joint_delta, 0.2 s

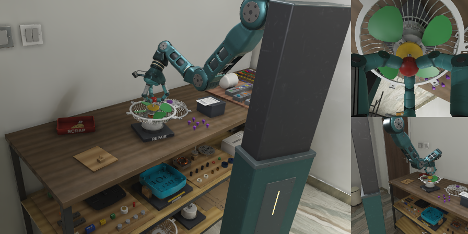R joints -18 29 81 43 -112 95, 479 200 984, -1 0 -100, 48 -88 0, 24, tips 0 -21 135, 17 10 135, -17 10 135. Torso joints 803. Base. Camera -718 627 1530, 82 -37 -44, -38 -92 7

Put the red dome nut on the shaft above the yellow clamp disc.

R498506460491493436486t500506497i492495494m509495495 B500500500
